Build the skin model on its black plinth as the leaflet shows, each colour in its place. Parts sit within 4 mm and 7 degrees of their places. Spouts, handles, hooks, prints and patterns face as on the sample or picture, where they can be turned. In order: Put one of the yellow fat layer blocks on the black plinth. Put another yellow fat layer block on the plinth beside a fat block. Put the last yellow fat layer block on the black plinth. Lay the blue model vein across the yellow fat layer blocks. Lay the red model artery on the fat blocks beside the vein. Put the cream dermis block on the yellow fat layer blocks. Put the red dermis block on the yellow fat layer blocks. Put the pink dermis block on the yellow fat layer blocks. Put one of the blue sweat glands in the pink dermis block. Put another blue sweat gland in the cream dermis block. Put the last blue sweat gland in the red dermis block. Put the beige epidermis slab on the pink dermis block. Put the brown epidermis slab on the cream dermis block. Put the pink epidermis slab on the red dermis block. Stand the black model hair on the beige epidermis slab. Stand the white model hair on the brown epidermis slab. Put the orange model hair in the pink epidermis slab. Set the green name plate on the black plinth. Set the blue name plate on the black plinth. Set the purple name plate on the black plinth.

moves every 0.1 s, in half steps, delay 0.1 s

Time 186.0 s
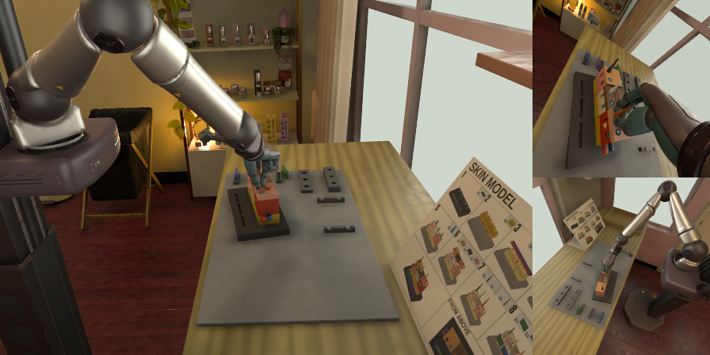C525 R492618494503599512532488594004t515537623i525560626m506553624r490543556l478542551e448509409

R498480501t500487501i499507500m500515501r500499503l501498505
R498462501t500494501i499503500m500509501r500498507l500499504
R498446501m500502501r500500504l500499503
R499432502t500502500r500500504l500500502
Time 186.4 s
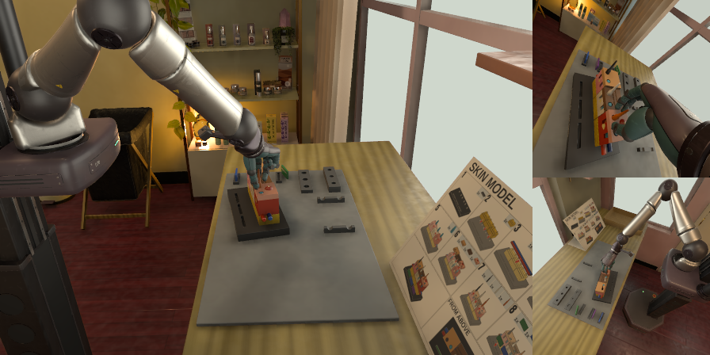C525 R492615494503599512532488594026t515526624i524567626m506567625r490541561l478540555e446505410

R500428508500502500500r500500502
R503438526500508500500r500500502l500500502
R510452545498516501500t500504500i500496500m500496500r500499503l501499503
R515470573498526501500t500504499i500497499m500498499r500499501
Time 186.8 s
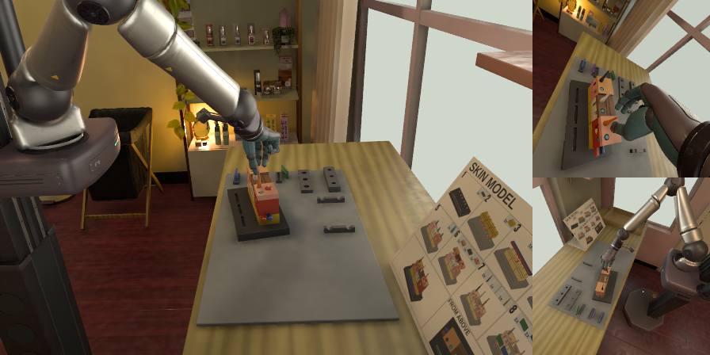C525 R492605496503599511534488593023t515528624i524566626m506566625r490541564l478540557e443497414

R523484595496534501500t500503500i500497500m500497500r500499501
R526498615495542503500t500503499i500497499m500498499
R529506627495546503500t500500501i500499500m500499500
R531520633494548502500t500503499i500498499m500498499
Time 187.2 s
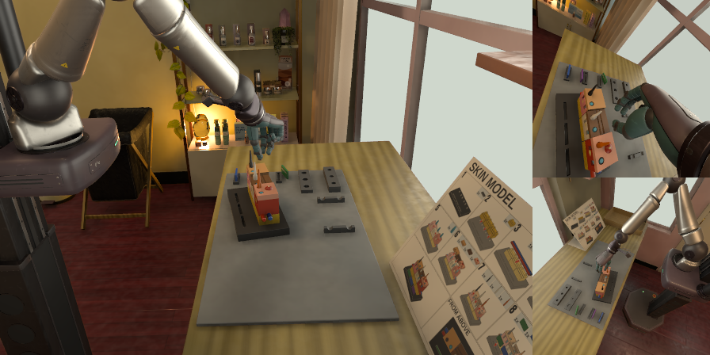C525 R496603511503600509551491586015t515532624i524562625m506562625r490540566l479539559e448490435

R531534633494548502500t500498500i500501500m500501500
R532548632494548502500t500499500e514506720
R532560630494548502500m500501501e499524726
R530564624494548502500
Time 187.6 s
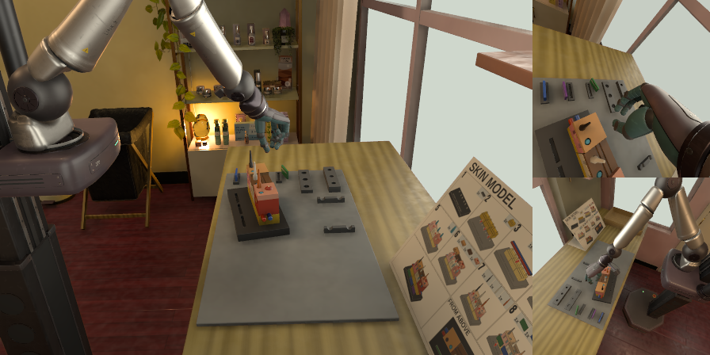C525 R501609532503600505571495570016t515531624i524562625m506563625r490540566l479539559e451489468

R529564619494544502500
R524554601496538501500
R519544580498530501500
R514536562498524501500
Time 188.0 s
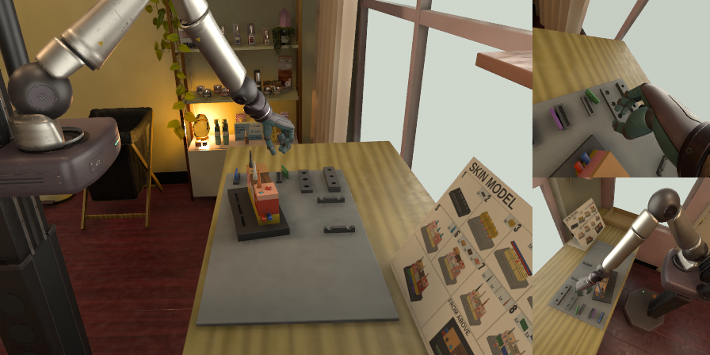C525 R506619550501600501586499551016t515531624i524562625m506563625r490540566l479539559e443496502

R512530553500520500500e389578668
R512524553499518498500e377596662
R513526559499518498500e382614642
R514536562499520498500e394638623
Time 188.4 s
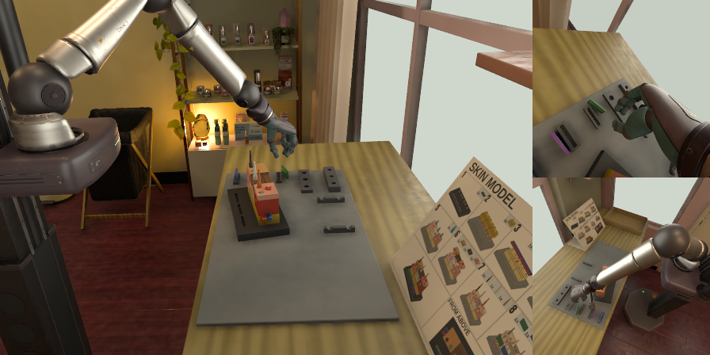C525 R508625558500600501591500541016t515531624i524562625m506563625r490540566l479539559e426509526

R512546555498518501500
R508550539498514501500
R504542524
R500532508499506498500
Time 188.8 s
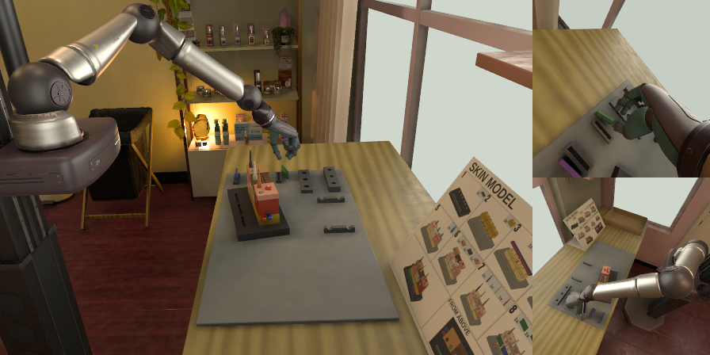C525 R510632567499600500595501533016t515531624i524562625m506563625r490540566l479539559e416528538

R499518502
R498510499
hold
hold
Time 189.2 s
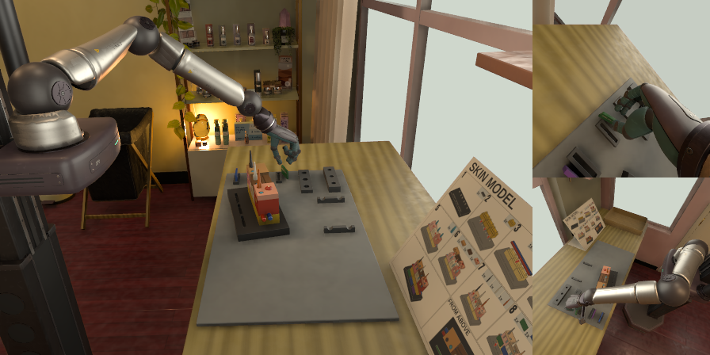C525 R510635568500600500595500531016t515531624i524562625m506563625r490540566l479539559e416531539

hold
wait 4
R497496497
hold
hold
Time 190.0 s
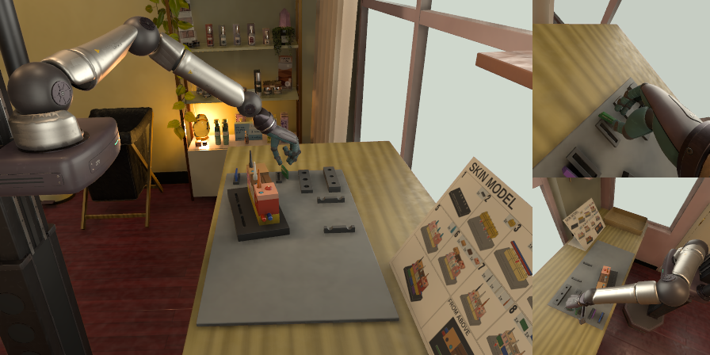C525 R510635567500600500595500531016t515531624i524562625m506563625r490540566l479539559e416531539

R499498496
hold
hold
R498506499
R498514501502498499500
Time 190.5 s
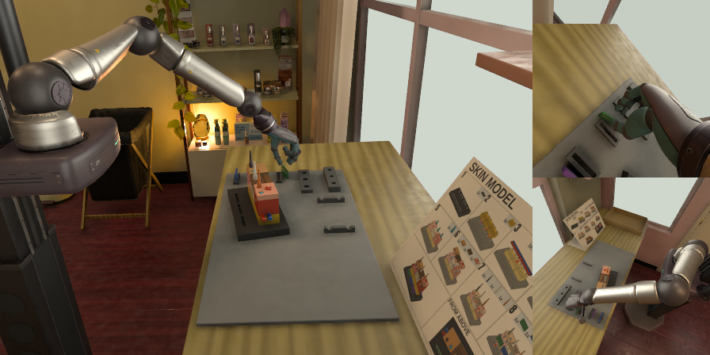C525 R510635567500600500595500531016t515531624i524562625m506563625r490540566l479539559e416530539

R498526499
R498532499t500504500i500497500m500495500
R498530499
R498524499t500504500i500496500m500495500
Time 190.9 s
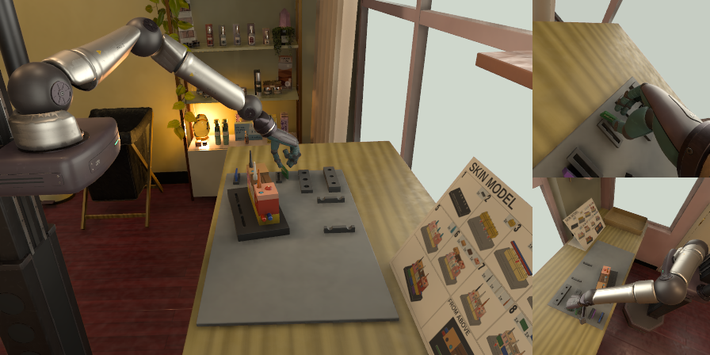C525 R510639568500600500595500531015t515532624i524562625m506562625r490540566l479539559e418532538

R499512498500500500500t500504500i500496500m500495500
Ri500496500m500495500
Rt500503500i500496500m500495500
R497500497t500499500i500496500m500500499
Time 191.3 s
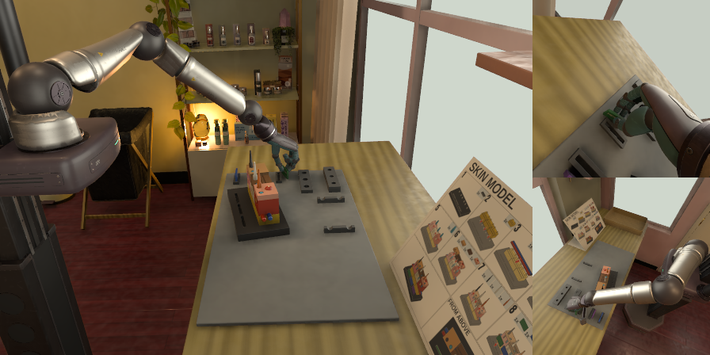C525 R510642568500600500595500532004t515536624i524556625m506555626r490540566l479539559e419534538

Ri500496500m500500499
Rt500502499i500499500m500498499
R497494497t500507498i499499499m500496499r500500499
R497486497t501512497i499498499m499494498r500500497l500500498
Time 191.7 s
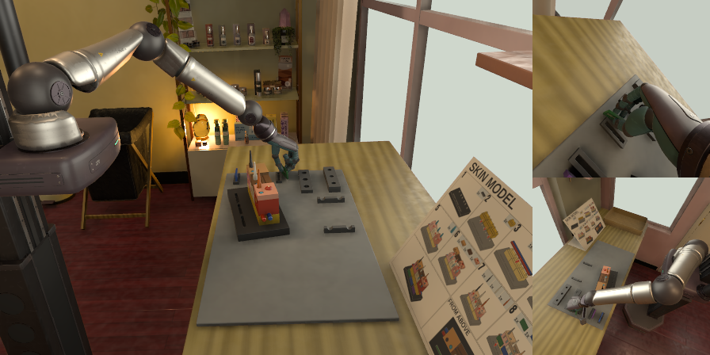C525 R510642568500600500595500532004t515535624i524554626m506554625r490540566l479539559e419534538

R495472497t501513496i499496498m499494497l501500497
R491456496i499495498r500500497
R472438495501500498500m500494497r500500497l501501497e466450503
R449426488502502493500t500510497r500500497
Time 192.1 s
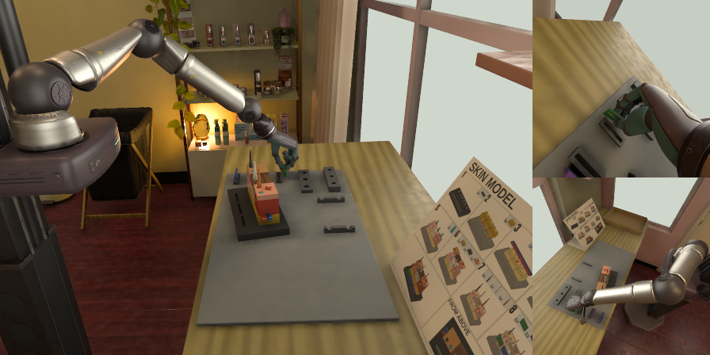C525 R510638568500600500595500532002t516538624i524555625m506553625r490540563l479539557e417529538

R418426480505504488500r500500497l500500498
R393438464504508484500r500500497l500500498e488354447
R375458448504508482500e521354424
R369476433503508481500r500501498l500501498e524382426
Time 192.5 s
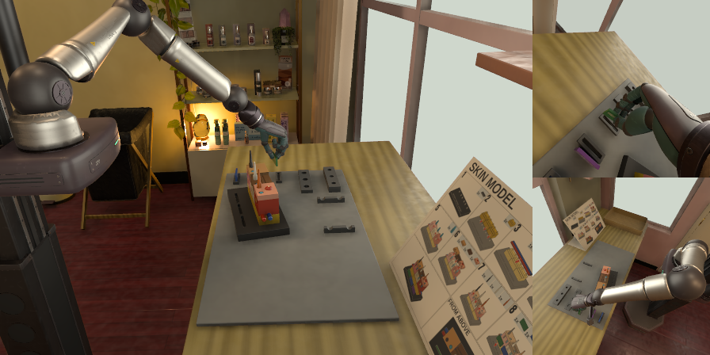C525 R498627565507600503596493529002t516537624i524555625m507553625r491540559l479539554e414508531

R373486417505506478500e516418442
R384492406507504478500e503448464
R405494390507504478500r499501499l500501499
R424498377507506478500
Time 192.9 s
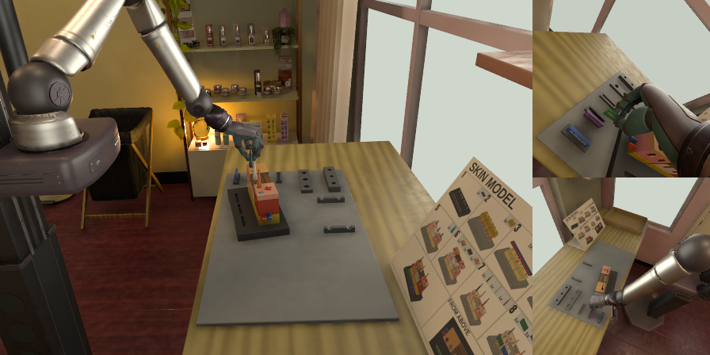C525 R480625551519598504595481524002t516537624i524555625m507553625r491541558l479540552e416497524

R447500369507506478500
R466506368505506480500r500501499l500501499
R480520383504506482500
R488534406503504487500
